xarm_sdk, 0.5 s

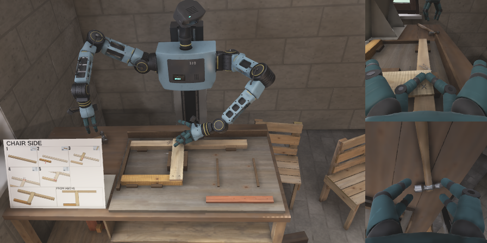R 385 -483 106, 1 0 -100, -93 -37 -1, 55, tips 18 -36 131, 19 36 131, -19 36 131, -19 -36 131. L 442 -39 86, -4 -95 -31, -100 4 0, 112, tips 19 91 116, 19 -91 117, -19 -8 130, -19 6 130. Base. Camera 1602 116 1083, -79 -8 -61, -6 100 -6
right.set_servo_cartesian([384.5, -483.3, 105.6, -179.6, -0.2, -68.0])
right.set_gripper_position(421)
right.move_thumb(18.5, -35.5, 130.9)
right.move_index(18.6, 36.1, 131.1)
right.move_middle(-18.6, 36.1, 130.8)
right.move_ring(-18.6, -36.1, 130.9)
left.set_servo_cartesian([441.9, -38.9, 86.4, -179.8, -72.0, -92.6])
left.set_gripper_position(850)
left.move_thumb(19.0, 90.6, 116.4)
left.move_index(18.6, -90.6, 116.6)
left.move_middle(-18.6, -7.8, 129.6)
left.move_ring(-18.6, 6.2, 129.7)
base.move(0.0, 0.0, 0.0)

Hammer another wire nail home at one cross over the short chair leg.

right.set_servo_cartesian([384.8, -483.4, 105.5, -179.6, -0.2, -68.0])
right.set_gripper_position(422)
right.move_thumb(18.6, -35.5, 131.0)
right.move_index(18.6, 36.6, 130.7)
right.move_middle(-18.6, 36.2, 130.8)
right.move_ring(-18.6, -36.3, 130.8)
left.set_servo_cartesian([448.5, -40.0, 85.4, -180.4, -72.0, -92.1])
left.move_thumb(18.9, 90.6, 116.4)
left.move_index(18.6, -90.0, 116.3)
left.move_middle(-18.6, -1.7, 127.8)
left.move_ring(-18.6, 4.3, 128.9)
